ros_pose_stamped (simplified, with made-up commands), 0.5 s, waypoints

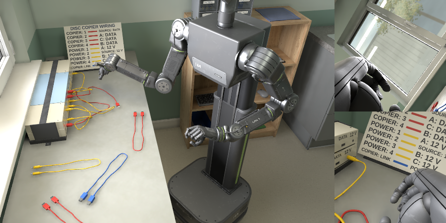R 316 -643 887, 35 -28 -90, -50 -86 7, 13, tips 14 21 91, 14 57 91, 6 36 63, -8 34 55, -18 33 50. L 337 105 933, 82 -27 -50, -37 40 -84, 13, tips 14 -22 91, 14 -57 91, 5 -37 62, -9 -34 56, -18 -33 50. Base. Camera 987 719 1783, -52 -59 -62, -76 65 1
right_pose: {position: {x: 0.3162, y: -0.6431, z: 0.8868}, orientation: {x: 0.942, y: -0.247, z: 0.209, w: 0.093}}
right_gripper: {position: 0.0128}
right_thumb: {thumb_x: 0.0144, thumb_y: 0.0213, thumb_z: 0.0906}
right_index: {index_x: 0.0143, index_y: 0.0570, index_z: 0.0912}
right_middle: {middle_x: 0.0056, middle_y: 0.0363, middle_z: 0.0627}
right_ring: {ring_x: -0.0080, ring_y: 0.0341, ring_z: 0.0553}
right_little: {little_x: -0.0178, little_y: 0.0327, little_z: 0.0500}
left_pose: {position: {x: 0.3366, y: 0.1050, z: 0.9334}, orientation: {x: -0.408, y: 0.763, z: -0.364, w: 0.345}}
left_gripper: {position: 0.0126}
left_thumb: {thumb_x: 0.0141, thumb_y: -0.0217, thumb_z: 0.0906}
left_index: {index_x: 0.0142, index_y: -0.0573, index_z: 0.0915}
left_middle: {middle_x: 0.0052, middle_y: -0.0365, middle_z: 0.0622}
left_ring: {ring_x: -0.0086, ring_y: -0.0339, ring_z: 0.0557}
left_little: {little_x: -0.0180, little_y: -0.0329, little_z: 0.0504}
base: {forward: 0.0000, left: 0.0000, turn_left: 0.000}

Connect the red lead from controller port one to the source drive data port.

right_pose: {position: {x: 0.2915, y: -0.6000, z: 0.9248}, orientation: {x: 0.974, y: 0.054, z: 0.212, w: 0.061}}
right_thumb: {thumb_x: 0.0143, thumb_y: 0.0210, thumb_z: 0.0909}
right_index: {index_x: 0.0139, index_y: 0.0573, index_z: 0.0912}
right_middle: {middle_x: 0.0056, middle_y: 0.0361, middle_z: 0.0624}
right_ring: {ring_x: -0.0082, ring_y: 0.0339, ring_z: 0.0559}
right_little: {little_x: -0.0176, little_y: 0.0327, little_z: 0.0501}
left_pose: {position: {x: 0.3359, y: 0.1050, z: 0.9336}, orientation: {x: -0.409, y: 0.762, z: -0.364, w: 0.346}}
left_gripper: {position: 0.0132}
left_thumb: {thumb_x: 0.0141, thumb_y: -0.0209, thumb_z: 0.0903}
left_index: {index_x: 0.0137, index_y: -0.0575, index_z: 0.0913}
left_middle: {middle_x: 0.0051, middle_y: -0.0370, middle_z: 0.0616}
left_ring: {ring_x: -0.0086, ring_y: -0.0340, ring_z: 0.0558}
left_little: {little_x: -0.0178, little_y: -0.0329, little_z: 0.0504}
base: {forward: 0.0001, left: -0.0001, turn_left: 0.001}
